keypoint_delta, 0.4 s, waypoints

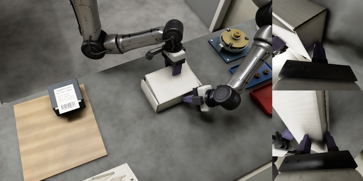R 173 774 586, 12 96 -25, -42 28 87, 45. L 235 824 467, -60 71 37, 21 58 -78, 0. Base. Camera 866, 2 85 52, 100 -2 0

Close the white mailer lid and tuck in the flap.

R462471521500494497519494471 L490460509523526467516527477 B500500500
